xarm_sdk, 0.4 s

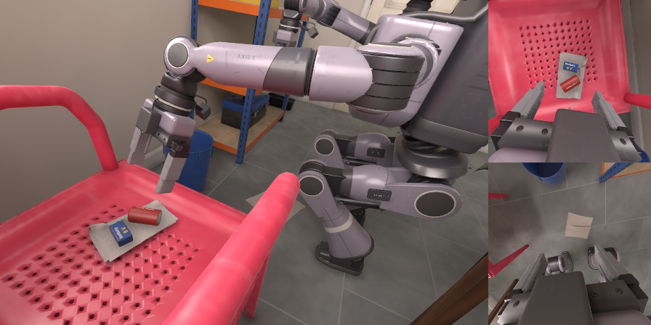R 402 32 667, 0 0 -100, 0 -100 0, 94. L 428 667 560, 13 35 -93, 95 -32 1, 94. Camera 151 941 842, 28 -79 -54, -89 -42 15
right.set_servo_cartesian([402.0, 32.4, 667.4, 180.0, 0.0, 0.0])
right.set_gripper_position(850)
left.set_servo_cartesian([427.7, 666.8, 559.7, 179.2, -22.0, 71.6])
left.set_gripper_position(850)

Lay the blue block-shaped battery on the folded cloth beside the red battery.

right.set_servo_cartesian([402.1, 32.4, 667.1, 180.0, 0.0, 0.0])
left.set_servo_cartesian([424.2, 657.1, 565.7, 179.3, -21.7, 71.5])
